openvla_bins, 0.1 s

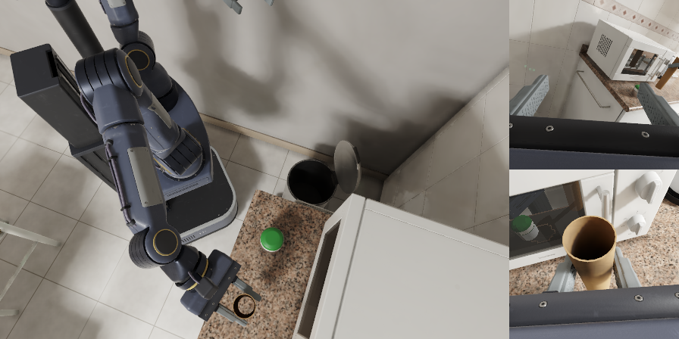R -14 269 603, 68 63 37, -53 78 -34, 41. L -1 -460 863, 62 74 -24, -73 46 -50, 110. Camera 1782, 1 -40 -92

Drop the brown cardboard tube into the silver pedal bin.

134 110 129 128 125 119 90 128 128 128 128 128 128 255
